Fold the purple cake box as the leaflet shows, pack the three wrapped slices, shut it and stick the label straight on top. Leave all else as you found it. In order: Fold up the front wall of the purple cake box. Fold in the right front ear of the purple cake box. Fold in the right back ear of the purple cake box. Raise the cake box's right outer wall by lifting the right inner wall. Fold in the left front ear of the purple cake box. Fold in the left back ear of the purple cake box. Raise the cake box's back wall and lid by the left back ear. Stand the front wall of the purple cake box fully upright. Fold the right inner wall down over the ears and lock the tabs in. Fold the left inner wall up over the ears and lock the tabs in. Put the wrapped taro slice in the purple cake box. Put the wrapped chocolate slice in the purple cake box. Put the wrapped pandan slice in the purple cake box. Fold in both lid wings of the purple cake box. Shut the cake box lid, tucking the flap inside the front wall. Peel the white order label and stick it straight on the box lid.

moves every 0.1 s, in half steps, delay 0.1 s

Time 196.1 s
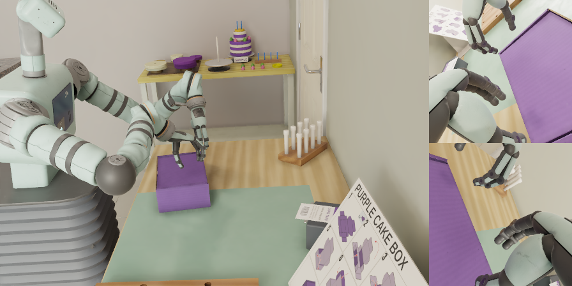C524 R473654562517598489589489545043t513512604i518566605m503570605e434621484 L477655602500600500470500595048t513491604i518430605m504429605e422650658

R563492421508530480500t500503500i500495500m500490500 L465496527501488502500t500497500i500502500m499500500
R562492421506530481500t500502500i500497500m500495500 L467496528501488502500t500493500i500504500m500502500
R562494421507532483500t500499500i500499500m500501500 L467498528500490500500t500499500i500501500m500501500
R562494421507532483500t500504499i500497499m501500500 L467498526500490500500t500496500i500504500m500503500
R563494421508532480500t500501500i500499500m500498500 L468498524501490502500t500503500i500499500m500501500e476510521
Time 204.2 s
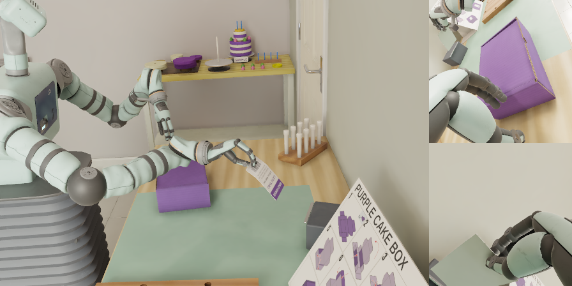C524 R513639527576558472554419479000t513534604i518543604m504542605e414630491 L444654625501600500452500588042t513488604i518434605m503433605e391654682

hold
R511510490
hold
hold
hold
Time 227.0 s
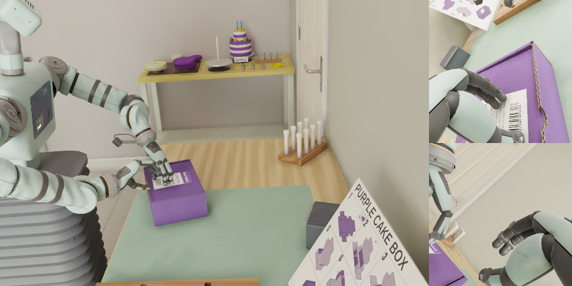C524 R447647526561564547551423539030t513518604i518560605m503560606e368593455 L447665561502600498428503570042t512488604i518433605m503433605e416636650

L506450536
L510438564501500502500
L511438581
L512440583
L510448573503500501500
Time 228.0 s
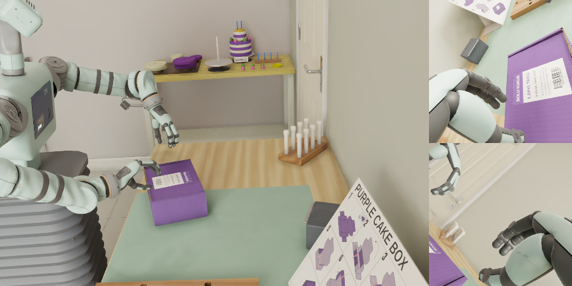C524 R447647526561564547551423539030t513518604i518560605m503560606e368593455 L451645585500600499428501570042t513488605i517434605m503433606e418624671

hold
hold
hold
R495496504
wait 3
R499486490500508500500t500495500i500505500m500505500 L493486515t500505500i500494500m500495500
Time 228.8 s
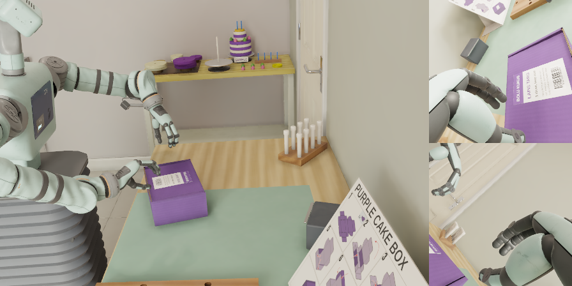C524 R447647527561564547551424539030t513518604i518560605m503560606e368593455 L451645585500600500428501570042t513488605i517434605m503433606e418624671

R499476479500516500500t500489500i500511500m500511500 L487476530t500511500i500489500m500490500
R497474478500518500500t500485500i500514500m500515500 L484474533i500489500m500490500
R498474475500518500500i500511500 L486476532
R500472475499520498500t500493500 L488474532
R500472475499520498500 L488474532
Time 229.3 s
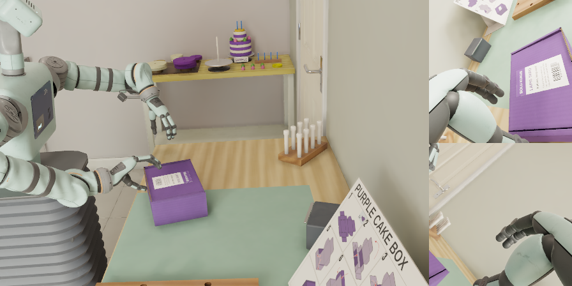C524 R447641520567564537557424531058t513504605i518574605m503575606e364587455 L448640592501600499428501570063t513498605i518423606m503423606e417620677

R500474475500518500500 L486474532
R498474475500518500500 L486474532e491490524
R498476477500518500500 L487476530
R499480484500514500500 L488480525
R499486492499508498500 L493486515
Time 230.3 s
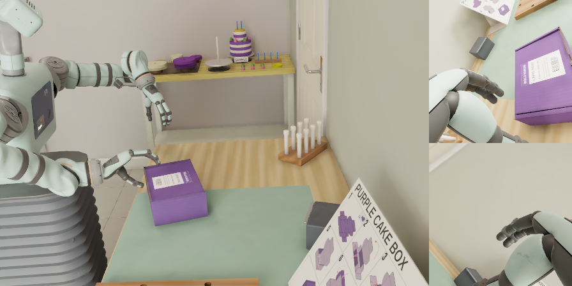C524 R448634512573564523561423519060t512503605i518575605m503576606e360579456 L445633602500600500428501570064t513499605i518422605m503422606e413615686

hold
hold
hold
hold
hold
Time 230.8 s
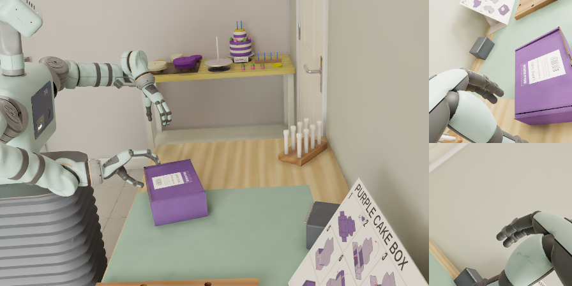C524 R448634512573564523561423519060t512503605i518575605m503576606e360579456 L445633602500600500428501570064t513499605i518422605m503422606e413615686

done
